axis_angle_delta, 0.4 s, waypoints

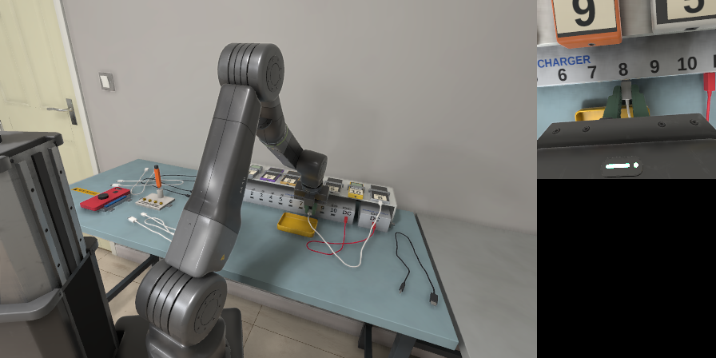R 431 428 37, 18 35 -92, 89 -45 0, 15. Base. Camera 144 -355 505, 15 91 -40, 99 -14 5

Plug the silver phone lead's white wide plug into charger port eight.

position: 0.6 1.2 0.1; rotation: 0.91 -0.42 0.00 2.9; gripper: 0.0
base: 0.0 0.0 0.0
